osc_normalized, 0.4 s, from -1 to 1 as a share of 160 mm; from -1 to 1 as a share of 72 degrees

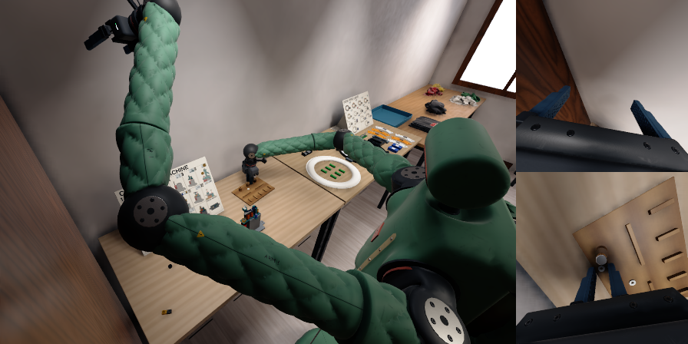R 810 -446 20, 0 0 -100, -87 50 0, 23. L 1007 76 788, 87 18 -47, 7 -97 -24, 110. Base. Camera 297 570 950, 33 -73 -60, -89 -46 6

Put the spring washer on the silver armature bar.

[0.001, 0.002, 0.000, 0.000, 0.000, 0.000, 0.84, -0.002, 0.001, 0.001, 0.000, 0.000, 0.000, -1.00, 0.000, 0.000, 0.000]
